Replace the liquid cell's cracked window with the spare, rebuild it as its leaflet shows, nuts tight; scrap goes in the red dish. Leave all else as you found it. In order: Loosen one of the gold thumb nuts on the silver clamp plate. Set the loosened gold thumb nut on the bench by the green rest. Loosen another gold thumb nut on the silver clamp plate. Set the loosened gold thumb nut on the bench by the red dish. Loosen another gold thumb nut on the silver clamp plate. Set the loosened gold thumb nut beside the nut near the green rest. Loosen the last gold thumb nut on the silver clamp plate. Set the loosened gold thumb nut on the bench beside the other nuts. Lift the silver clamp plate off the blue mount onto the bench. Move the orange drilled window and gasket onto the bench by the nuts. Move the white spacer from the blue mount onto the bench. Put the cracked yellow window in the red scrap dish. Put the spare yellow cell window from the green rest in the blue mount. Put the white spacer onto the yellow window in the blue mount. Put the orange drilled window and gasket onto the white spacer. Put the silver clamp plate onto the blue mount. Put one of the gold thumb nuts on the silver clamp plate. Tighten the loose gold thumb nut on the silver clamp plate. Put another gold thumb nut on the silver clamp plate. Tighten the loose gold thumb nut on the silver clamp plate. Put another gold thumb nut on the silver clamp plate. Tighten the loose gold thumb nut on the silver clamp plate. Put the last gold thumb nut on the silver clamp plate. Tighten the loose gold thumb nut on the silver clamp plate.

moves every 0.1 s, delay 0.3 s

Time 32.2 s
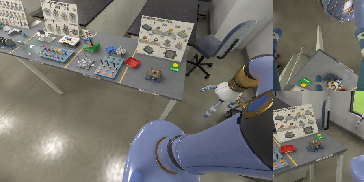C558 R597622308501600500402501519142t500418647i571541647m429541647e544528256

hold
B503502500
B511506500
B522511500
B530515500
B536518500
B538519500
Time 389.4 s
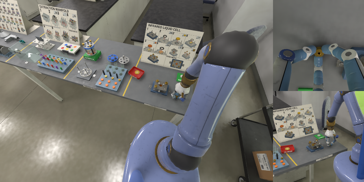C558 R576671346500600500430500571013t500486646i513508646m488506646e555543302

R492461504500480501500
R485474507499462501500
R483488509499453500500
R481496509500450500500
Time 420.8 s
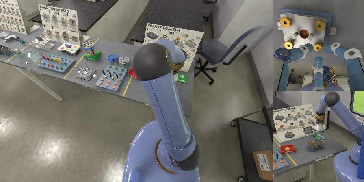C558 R554653356500600500573500432024t500480647i517510647m483510647e512549301

R496465490t500487500i512507500m488507500
R492462482t500484500i515509500m485509500e501481464
R490464475500500500500t500484500i515508500m485508500e502481458
R490469472
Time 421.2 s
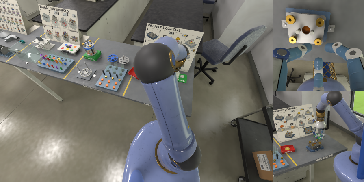C558 R554645355500600500573500432033t500475647i521512647m479512646e512546297

R492477477
R494485484
R496492492
hold
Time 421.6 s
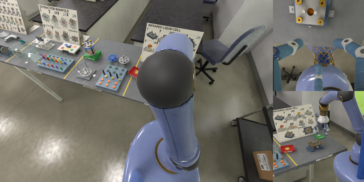C558 R550630345500600501573501432068t500457647i536521647m464521647e514537280

hold
hold
hold
hold
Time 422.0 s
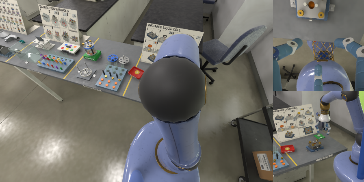C558 R548627342500600500573500432071t500457647i538521647m463521647e515535273

hold
hold
hold
hold
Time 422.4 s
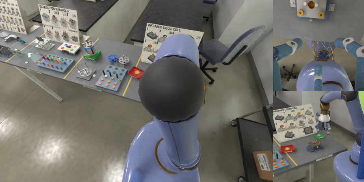C558 R548627342500600500573500432071t500457647i538521647m463521647e515535273

hold
hold
hold
hold
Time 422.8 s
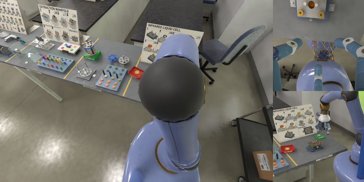C558 R548627342500600500573500432071t500457647i538521647m463521647e515535273

done
